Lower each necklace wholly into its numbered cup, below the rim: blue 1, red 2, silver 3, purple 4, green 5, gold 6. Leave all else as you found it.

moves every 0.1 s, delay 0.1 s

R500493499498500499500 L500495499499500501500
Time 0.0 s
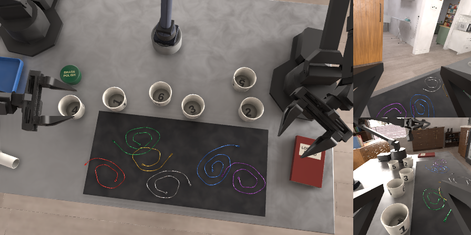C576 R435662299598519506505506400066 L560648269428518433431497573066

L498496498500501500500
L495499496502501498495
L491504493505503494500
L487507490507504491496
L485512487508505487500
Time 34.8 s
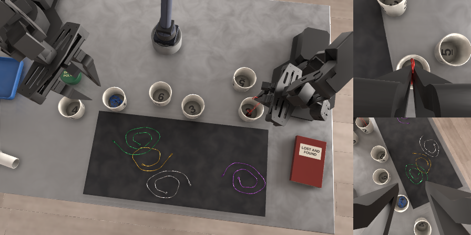C576 R456626291533592480455496411031 L554677302470595512544503590000

L501545503500501500500
L501538503
L501529503
L501521503500501501500
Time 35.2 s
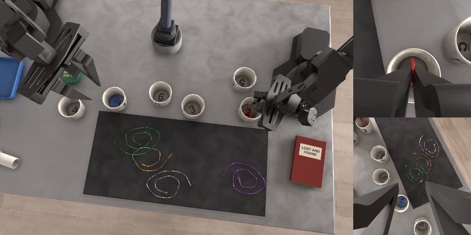C576 R456626291533592480455496411031 L555692303470595512546503589000

L500513503
L500506502
hold
hold
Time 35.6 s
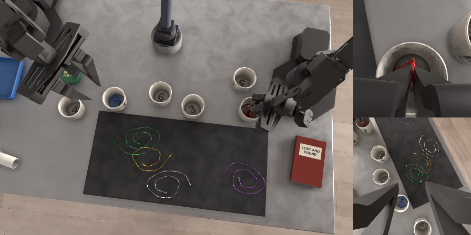C576 R456626291533592480455496411031 L555698303470595512546503589000

L499500500500500500512
hold
hold
hold
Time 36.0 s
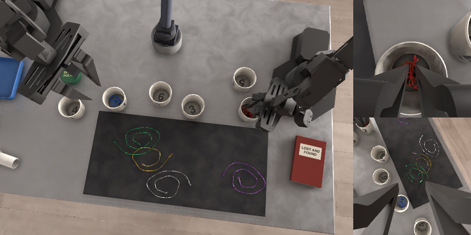C576 R456626291533592480455496411031 L556698303470595513546503589012

hold
hold
hold
hold
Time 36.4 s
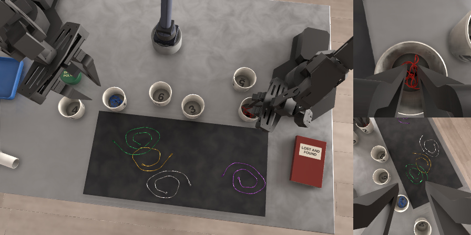C576 R456626291533592480455496411031 L556698303470595513546503589012

hold
hold
hold
hold
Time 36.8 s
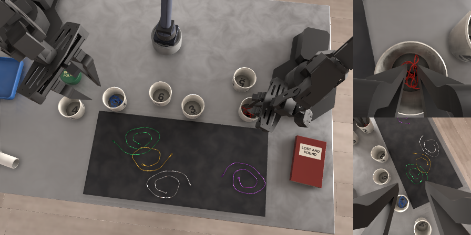C576 R456626291533592480455496411031 L556698303470595513546503589012

hold
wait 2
L497488497499500501500
L496477493498499501500
L491464487497497501500
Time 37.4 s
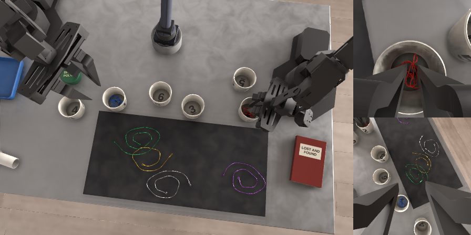C576 R456626291533592480455496411031 L556698304471595513546502589012

L484458480497495501503
L474463473497493501500
L463472466497491500500
L453484459497490500500
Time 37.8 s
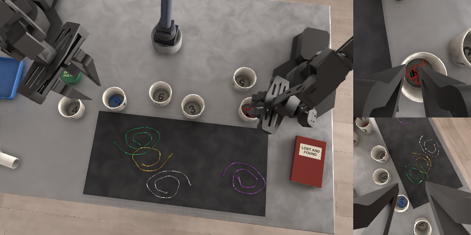C576 R456626291533592480455496411031 L552687298471595510540503592015

L447494454497490500503
L444498452497491500500
L444500452497491500503
L444500452497492500500
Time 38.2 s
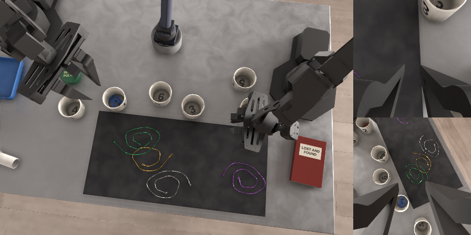C576 R456626291533592480455496411031 L537687285473596505529503596021

L443500451497492499500
L442500449497493499500
L441500447497493499504
L441500446497494499500
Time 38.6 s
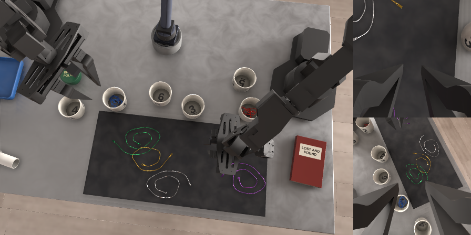C576 R456626291533592480455496411031 L521689271475597501520504598025

L442500446498494499500
L443500446498494499500
L445499447498494499504
L448498449497494500500
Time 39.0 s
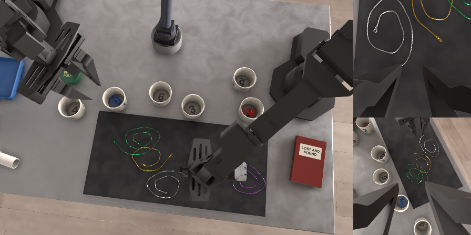C576 R456626291533592480455496411031 L504691255478598499513504599029

L452497452497494500500
L460496460497495500500
L468495469498496500500
L478493480
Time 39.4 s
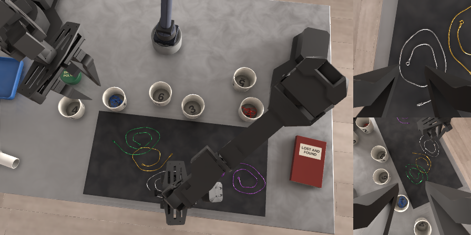C576 R456626291533592480455496411031 L490694241481598497507505600029

L486491488
hold
hold
L494493496498499500496
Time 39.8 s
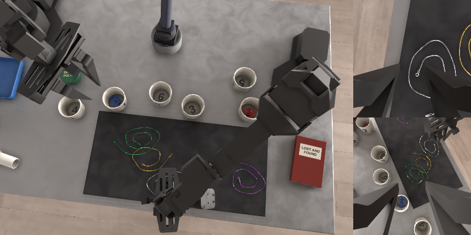C576 R456626291533592480455496411031 L487695238482598497506504600029

L494498495498499498489
L493506495498500495500
L491510496497500494496
L491511496497500495500
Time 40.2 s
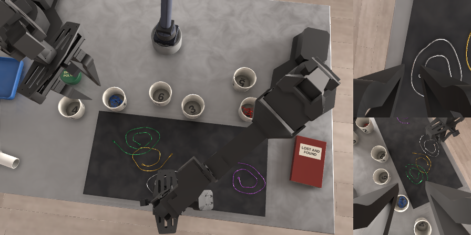C576 R456626291533592480455496411031 L487698237487599496505504600017

L491509497497500497500
L493506498498501499500
L495503499
L495498499
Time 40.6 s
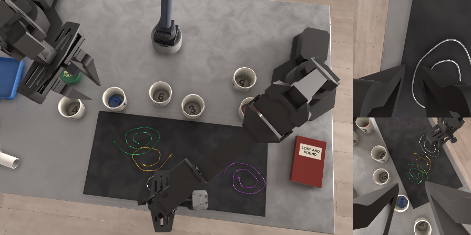C576 R456626291533592480455496411031 L486704237493600496506505600016

hold
hold
L495495499498500502483
hold
hold
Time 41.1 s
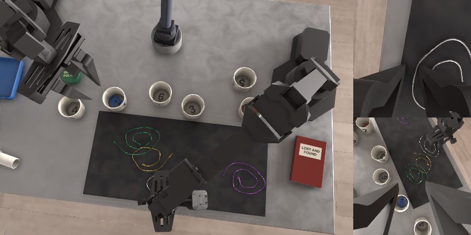C576 R456626291533592480455496411031 L486704237493600496506505600011

hold
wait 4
L497481496498500504500
L497468494498500507500
L497453493497500510500
